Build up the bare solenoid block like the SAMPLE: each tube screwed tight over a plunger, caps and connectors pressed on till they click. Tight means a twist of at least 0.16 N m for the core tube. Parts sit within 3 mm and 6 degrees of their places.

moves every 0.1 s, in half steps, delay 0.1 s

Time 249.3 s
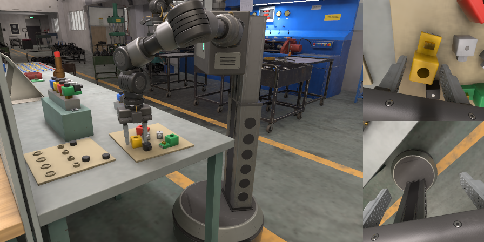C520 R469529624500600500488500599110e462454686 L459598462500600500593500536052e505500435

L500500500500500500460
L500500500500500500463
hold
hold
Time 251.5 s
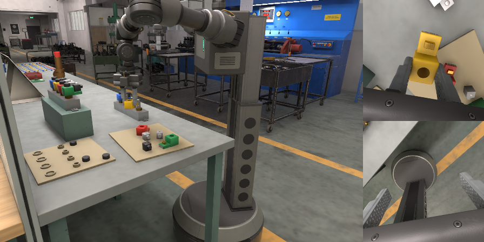C520 R469529624500600500488500599110e462454686 L444577519500600500596500472035e468483472

L471478611501532502500
L471486611501532502500e459488603
L471492611500532500500e463490607
L469498611500532500500e468496608
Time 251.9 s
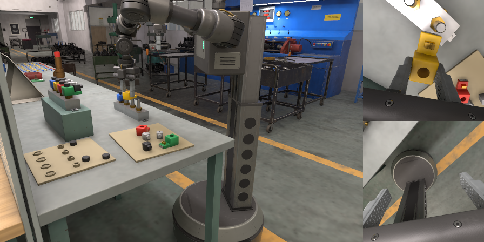C520 R469529624500600500488500599110e462454686 L438574540500600499588500452035e460481492

L471498611502532499500e475500605
L473500604503532501500e483500602
L475500592501532502500
L483498569501532502500
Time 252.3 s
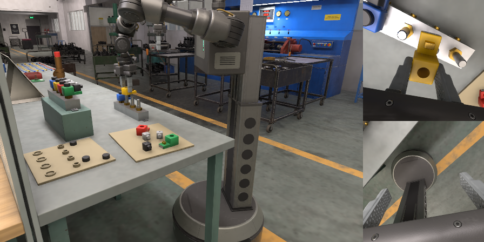C520 R469529624500600500488500599110e462454686 L433574559501600500577499436035e457481508

L488498546501530502500
L496498521500520500500
hold
hold
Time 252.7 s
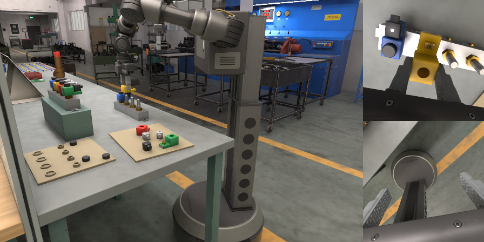C520 R469529624500600500488500599110e462454686 L431574570500600500563500422035e456481519

hold
hold
L500508500
L499518498500498500500
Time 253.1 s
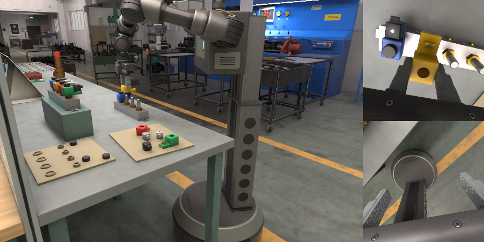C520 R469529624500600500488500599110e462454686 L431574570500600500563500422035e456481519

L499522498
L499520498
L500522500
L502528499
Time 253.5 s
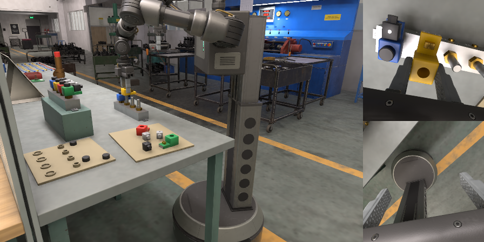C520 R469529624500600500488500599110e462454686 L431578570500600500563500423035e455484519

L500536500
L500538500
L500532500
L500522500
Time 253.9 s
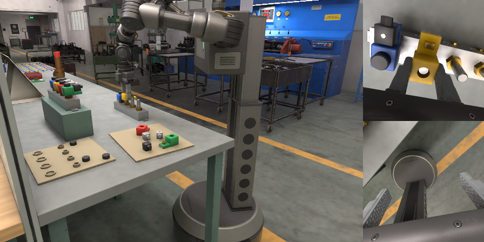C520 R469529624500600500488500599110e462454686 L431585570500600500563500423035e454488520

L500512500
L502508499
hold
hold
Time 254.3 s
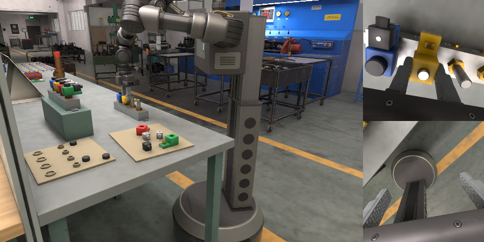C520 R469529624500600500488500599110e462454686 L431587570500600500563500422035e454491520

hold
L500500500500500500511
hold
hold
hold
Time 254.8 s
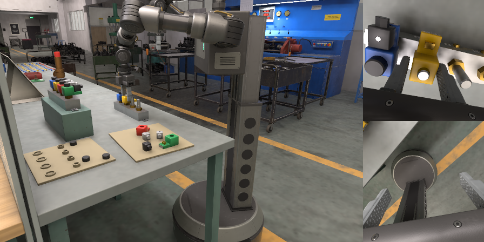C520 R469529624500600500488500599110e462454686 L431587570500600500563500423046e454491520

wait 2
L500492500
L500480500
L501464497500502500494
L502448495500506500500
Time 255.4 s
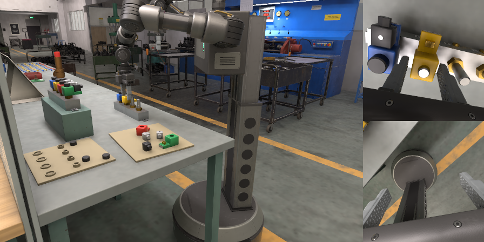C520 R469529624500600500488500599110e462454686 L431585570500600500563500422046e454490520

L507448480500512500500
L517466457500522500500
L528486431500532500500e512470433
L534496409500540500500
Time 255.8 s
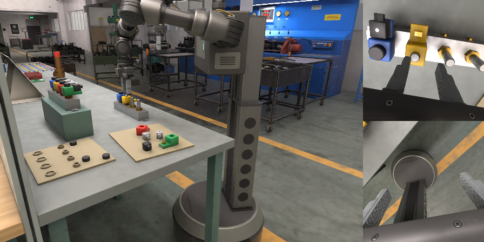C520 R469529624500600500488500599110e462454686 L433577564500600500554500416040e455483515

L540500396500544500500
L542500390500548500500
L542502390500550500500
L543504392499552498500
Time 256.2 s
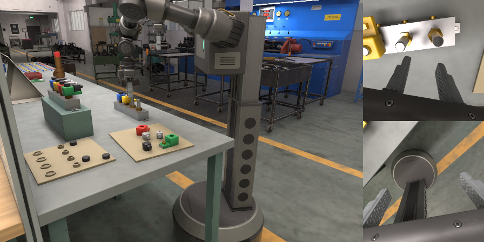C520 R469529624500600500488500599110e462454686 L440577544499600500527500404040e459479496

L543512392499554498500e540492406
L541518393499556498500e543498409
L541522393500558500500e549502412
L542524395500558500500e553514407
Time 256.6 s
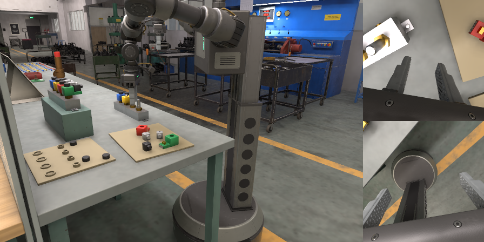C520 R469529624500600500488500599110e462454686 L448580523500600500489500401040e467477477

L540522396500556500500e561530400
L541522393500554500500e569540399
L541524393500552500500e577550402
L541524393497550499500e580546410
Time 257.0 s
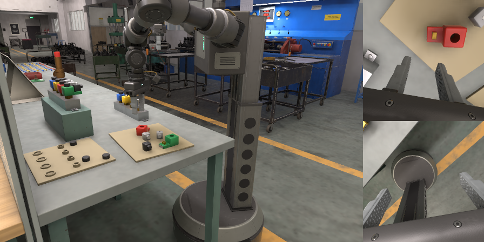C520 R469529624500600500488500599110e462454686 L456584502500600501453500412040e479483457

L539522398497548499500e581534422
L537520405500544500500
L531518423500540500500e572528448
L523512445500534500500e552528464
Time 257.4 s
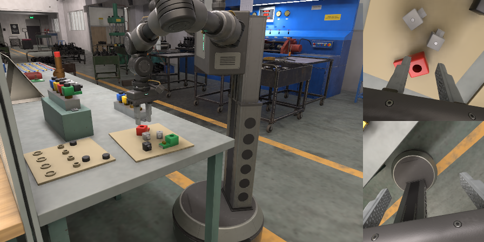C520 R469529624500600500488500599110e462454686 L464588482500600501428500430040e495490441

L511506470498526501500
L503502486
hold
hold
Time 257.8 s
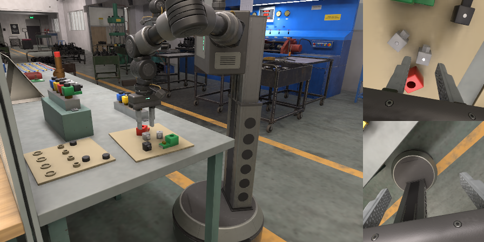C520 R469529624500600500488500599110e462454686 L466590477500600500419500442040e503493436

hold
L500512500500502500500
L500524500500504500500
L500538500500504500500
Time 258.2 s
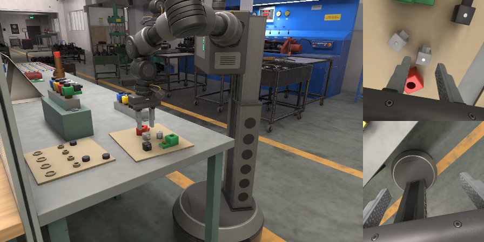C520 R469529624500600500488500599110e462454686 L466591477500600500418500442040e502494436

L500544500
L500538500
L500526500
hold
